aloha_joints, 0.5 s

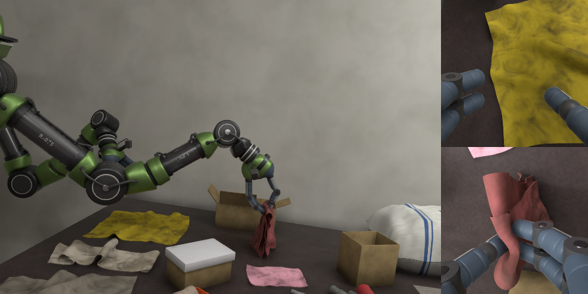R joints 19 45 77 -17 -68 -162, 751 -500 137, 21 -16 -96, -75 60 -27, 0, tips 0 -10 146, 12 7 147, -12 7 146. L joints -28 17 121 44 -110 81, 504 -94 121, 51 -35 -79, -72 -67 -17, 54, tips 0 36 146, 12 -35 147, -12 -35 147. Torso joints 346. Camera 80 -1264 444, 55 83 -14, 84 -54 8
[-0.485, 0.301, 2.105, 0.769, -1.928, 1.407, 0.43, 0.000, 0.036, 0.146, 0.012, -0.035, 0.147, -0.012, -0.035, 0.147, 0.339, 0.779, 1.345, -0.292, -1.193, -2.828, 0.00, 0.000, -0.010, 0.146, 0.012, 0.007, 0.147, -0.012, 0.007, 0.146, 0.346]

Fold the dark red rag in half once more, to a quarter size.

[-0.485, 0.302, 2.104, 0.769, -1.928, 1.407, 0.43, 0.000, 0.036, 0.146, 0.012, -0.036, 0.147, -0.012, -0.036, 0.147, 0.314, 0.620, 1.518, -0.310, -1.213, -2.810, 0.00, 0.000, -0.010, 0.145, 0.012, 0.006, 0.146, -0.012, 0.005, 0.146, 0.346]
